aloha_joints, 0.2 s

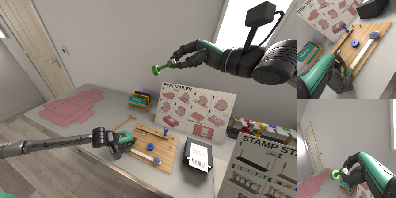R joints 73 58 -50 127 57 -39 83, 480 -23 472, 23 83 -50, 90 1 44, 14, tips 15 33 123, 24 62 125, 6 62 125, -10 43 56, -22 42 51. L joints 59 69 -90 119 42 -34 31, 406 177 13, 1 1 -100, -79 61 0, 17, tips 17 -24 107, 18 -67 108, 7 -45 63, -10 -42 56, -22 -41 51. Torso joints 299. Base. Head 9 31. Camera 120 14 571, 80 13 -58, 15 -99 -1
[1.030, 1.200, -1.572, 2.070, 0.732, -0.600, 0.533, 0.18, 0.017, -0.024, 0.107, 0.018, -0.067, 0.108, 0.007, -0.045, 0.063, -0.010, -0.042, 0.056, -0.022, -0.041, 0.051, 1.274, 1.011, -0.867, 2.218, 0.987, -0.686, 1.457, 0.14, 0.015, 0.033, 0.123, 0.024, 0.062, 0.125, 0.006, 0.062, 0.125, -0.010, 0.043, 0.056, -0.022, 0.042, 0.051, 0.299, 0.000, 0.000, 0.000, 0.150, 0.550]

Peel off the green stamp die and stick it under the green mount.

[1.029, 1.197, -1.573, 2.068, 0.731, -0.600, 0.534, 0.02, 0.017, -0.027, 0.105, 0.018, -0.063, 0.106, 0.007, -0.045, 0.062, -0.011, -0.043, 0.056, -0.021, -0.041, 0.051, 1.274, 1.011, -0.867, 2.217, 0.987, -0.686, 1.456, 0.01, 0.017, 0.049, 0.118, 0.022, 0.053, 0.122, 0.006, 0.050, 0.119, -0.011, 0.043, 0.056, -0.021, 0.041, 0.051, 0.299, 0.000, 0.000, 0.000, 0.148, 0.550]
